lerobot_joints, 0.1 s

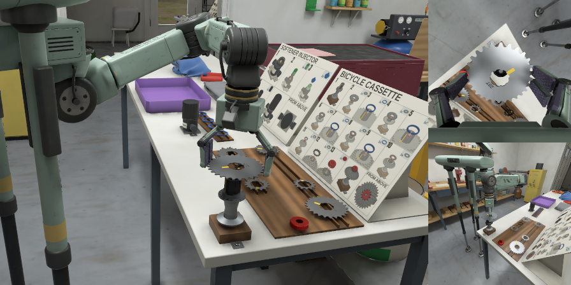R joints 10 110 78 113 -113 -93 -150, 373 -401 950, 0 0 -100, -43 90 0, 115. Torso joints 618. Base. Camera -237 -908 1322, 68 63 -37, 70 -72 5
{"j1.pos": 9.6, "j2.pos": 109.6, "j3.pos": 78.1, "j4.pos": 112.9, "j5.pos": -112.6, "j6.pos": -93.1, "j7.pos": -150.3, "grip.pos": 96, "t1.pos": 618.3, "forward.pos": 0.0, "left.pos": 0.0, "turn_left.pos": 0.0}

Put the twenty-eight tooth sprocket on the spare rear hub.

{"j1.pos": 10.1, "j2.pos": 109.0, "j3.pos": 78.8, "j4.pos": 113.6, "j5.pos": -111.8, "j6.pos": -92.4, "j7.pos": -150.4, "grip.pos": 90, "t1.pos": 618.3, "forward.pos": 0.0, "left.pos": -0.1, "turn_left.pos": 0.0}
